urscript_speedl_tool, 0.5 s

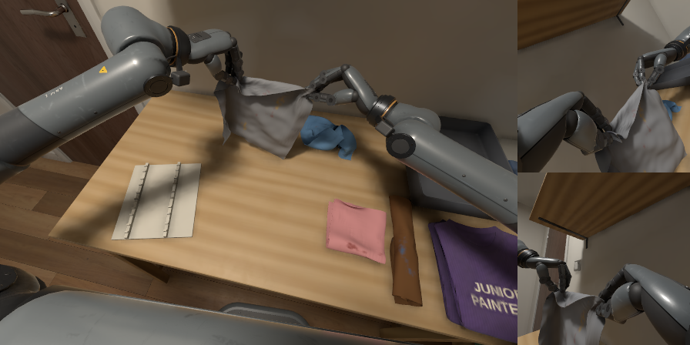R 121 332 455, -83 46 33, -7 -66 74, 0, tips 15 39 124, 24 51 125, 6 50 126, -13 48 121. L -54 315 488, 33 90 28, -66 43 -62, 0, tips 17 -36 124, 24 -52 125, 6 -51 124, -13 -49 121. Base. Head 8 55. Camera 580, 0 82 57, 100 0 0

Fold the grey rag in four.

speedl(in_tool([0.029, 0.029, -0.013, 0.25, -0.26, -0.18]), a=5) # right
rq_move(255) # right
set_thumb([0.000, 0.000, 0.000]) # right
set_index([0.000, 0.000, 0.000]) # right
set_middle([0.000, 0.000, 0.000]) # right
set_ring([0.000, 0.000, 0.000]) # right
speedl(in_tool([-0.003, 0.017, 0.027, 0.01, 0.16, -0.13]), a=5) # left
rq_move(179) # left
set_thumb([-0.001, 0.035, 0.005]) # left
set_index([0.004, -0.037, 0.003]) # left
set_middle([0.000, -0.028, 0.003]) # left
set_ring([-0.004, -0.031, -0.001]) # left
set_base([0.000, 0.000, 0.000])
set_head([0.00, 0.00])
